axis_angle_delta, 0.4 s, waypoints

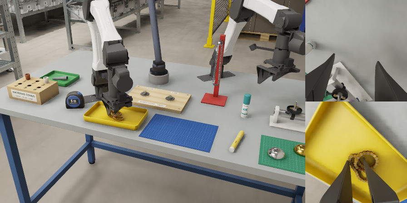R 242 -314 22, 0 -3 -100, -18 98 -3, 25. L 395 295 116, 2 -3 -100, -3 100 -3, 75. Camera 1211 -577 590, -81 36 -47, 41 91 1

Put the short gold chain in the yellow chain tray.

right position: -0.1 0.0 2.5; rotation: 0.00 1.00 -0.02 0.5; gripper: 3.9
left position: 0.0 0.0 0.0
